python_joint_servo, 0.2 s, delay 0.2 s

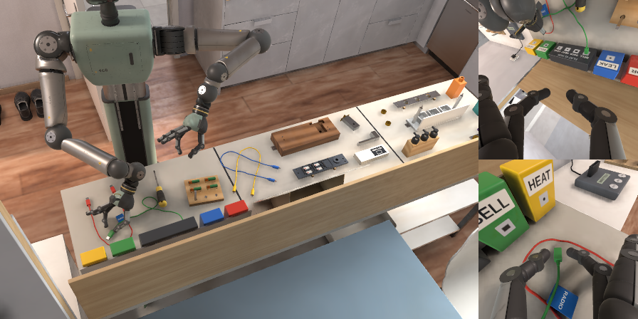R joints 48 7 -66 72 -58 -98 -123, 647 -86 48, 61 -50 -61, -61 -79 4, 26, tips 0 -22 145, 23 101 130, 0 21 147, -23 99 132. L joints 118 79 -110 133 -44 -8 58, 543 224 324, 63 -44 -64, 10 87 -49, 25, tips 0 22 145, 23 -102 129, 0 -20 146, -23 -102 129. Torso joints 845. Base. Camera 1575 116 1558, -61 19 -77, 20 98 7
right.servo_j([0.839, 0.125, -1.150, 1.258, -1.008, -1.708, -2.139])
right.gripper.move(0.026)
right.move_thumb(0.000, -0.022, 0.145)
right.move_index(0.023, 0.101, 0.130)
right.move_middle(0.000, 0.021, 0.147)
right.move_ring(-0.023, 0.099, 0.132)
left.servo_j([2.056, 1.379, -1.923, 2.323, -0.775, -0.144, 1.012])
left.gripper.move(0.025)
left.move_thumb(0.000, 0.022, 0.145)
left.move_index(0.023, -0.102, 0.129)
left.move_middle(0.000, -0.020, 0.146)
left.move_ring(-0.023, -0.102, 0.129)
torso.move(0.845)
base.move(0.000, 0.000, 0.000)

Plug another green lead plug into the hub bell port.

right.servo_j([0.840, 0.110, -1.165, 1.226, -0.987, -1.705, -2.123])
right.move_index(0.023, 0.102, 0.130)
right.move_ring(-0.023, 0.103, 0.129)
left.servo_j([2.056, 1.378, -1.923, 2.323, -0.775, -0.144, 1.012])
left.move_thumb(0.000, 0.022, 0.144)
left.move_middle(0.000, -0.021, 0.147)
left.move_ring(-0.023, -0.102, 0.130)
